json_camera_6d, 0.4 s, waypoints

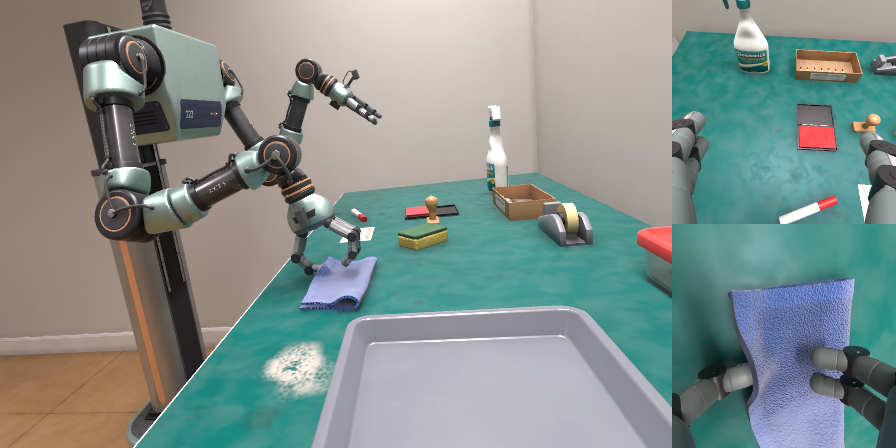R 0 84 820, 43 89 13, 87 -36 -34, 39, tips 0 -29 130, 12 28 130, -12 27 131. L 111 -313 1290, 81 58 1, -16 25 -96, 126, tips 0 75 145, 12 -74 147, -12 -74 147. Camera 282, -13 -97 -22
{"right": {"position": [0.000, 0.084, 0.820], "rotation": [0.254, -0.261, 0.931, 0.868, -0.364, -0.339], "gripper": 0.039, "thumb": [0.000, -0.029, 0.130], "index": [0.012, 0.028, 0.130], "middle": [-0.012, 0.027, 0.131]}, "left": {"position": [0.111, -0.313, 1.290], "rotation": [0.559, -0.776, -0.292, -0.158, 0.246, -0.956], "gripper": 0.126, "thumb": [0.000, 0.075, 0.145], "index": [0.012, -0.074, 0.147], "middle": [-0.012, -0.074, 0.147]}}

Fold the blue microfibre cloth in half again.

{"right": {"position": [-0.010, 0.078, 0.821], "rotation": [0.255, -0.262, 0.931, 0.887, -0.321, -0.333], "gripper": 0.040, "thumb": [0.000, -0.030, 0.131], "index": [0.012, 0.029, 0.130], "middle": [-0.012, 0.027, 0.131]}, "left": {"position": [0.111, -0.313, 1.290], "rotation": [0.559, -0.776, -0.292, -0.158, 0.246, -0.956], "gripper": 0.126, "thumb": [0.000, 0.075, 0.145], "index": [0.012, -0.074, 0.147], "middle": [-0.012, -0.074, 0.147]}}
